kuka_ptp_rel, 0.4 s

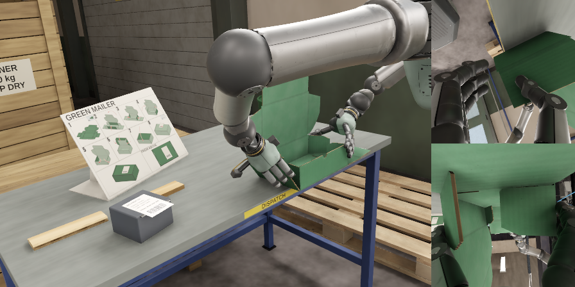R joints 74 52 -115 91 -11 38 -42, 498 -109 57, -3 88 -47, -100 -3 1, 126, tips 0 -93 133, 23 82 141, 0 85 140, -23 83 141. L joints 87 80 -118 119 -28 16 -78, 422 221 99, 16 -70 -70, 87 -23 43, 42, tips 0 29 144, 23 -31 146, 0 -30 147, -23 -31 146. Torso joints 762. Base. Camera -277 969 541, 75 -58 -33, -63 -77 -8

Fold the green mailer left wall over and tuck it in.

R: PTP_REL {A1 -0.01, A2 0.05, A3 -0.01, A4 0.03, A5 0.02, A6 0.02, A7 -0.03}
R: GRIP(125.8)
R: SET_thumb({thumb_x 0.0, thumb_y -2.5, thumb_z -0.9})
R: SET_index({index_x 0.0, index_y 1.1, index_z -0.3})
L: PTP_REL {A1 0.66, A2 -6.62, A3 0.74, A4 -4.00, A5 0.53, A6 0.79, A7 -35.50}
L: GRIP(42.0)
L: SET_thumb({thumb_x 0.0, thumb_y 9.4, thumb_z 2.7})
L: SET_index({index_x 0.0, index_y -1.1, index_z 0.5})
L: SET_middle({middle_x 0.0, middle_y -1.6, middle_z 1.0})
L: SET_ring({ring_x 0.0, ring_y -1.5, ring_z 1.0})
